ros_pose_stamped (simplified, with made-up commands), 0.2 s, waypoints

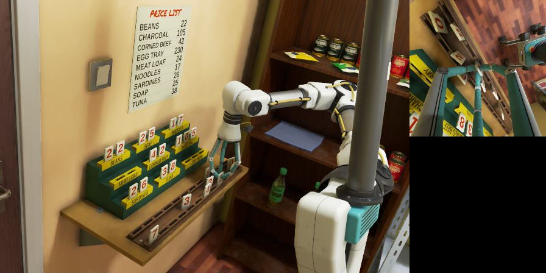R 530 -211 49, 0 0 -100, -65 76 0, 8, tips 0 -10 199, 10 6 199, -9 5 199. Base. Camera -80 733 711, 54 -72 -43, -74 -65 17
pose: {position: {x: 0.5303, y: -0.2108, z: 0.0494}, orientation: {x: 0.349, y: -0.937, z: 0.000, w: 0.003}}
gripper: {position: 0.0084}
thumb: {thumb_x: 0.0000, thumb_y: -0.0105, thumb_z: 0.1992}
index: {index_x: 0.0095, index_y: 0.0059, index_z: 0.1995}
middle: {middle_x: -0.0087, middle_y: 0.0051, middle_z: 0.1994}
base: {forward: 0.0000, left: 0.0000, turn_left: 0.000}

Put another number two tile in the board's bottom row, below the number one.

pose: {position: {x: 0.5325, y: -0.2103, z: 0.0700}, orientation: {x: 0.350, y: -0.937, z: 0.000, w: 0.003}}
gripper: {position: 0.0038}
thumb: {thumb_x: 0.0000, thumb_y: -0.0047, thumb_z: 0.1994}
index: {index_x: 0.0105, index_y: 0.0059, index_z: 0.1995}
middle: {middle_x: -0.0071, middle_y: 0.0047, middle_z: 0.1996}
base: {forward: -0.0001, left: 0.0008, turn_left: 0.000}
